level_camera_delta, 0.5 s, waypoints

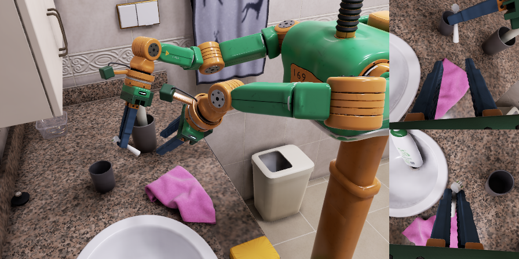R -195 455 639, -31 85 -43, -53 22 82, 7. L -91 430 598, -59 70 41, 16 -39 91, 34. Camera 642, -3 56 83, 100 5 0

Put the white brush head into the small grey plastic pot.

R421528538502521535493 L508491495500500499500
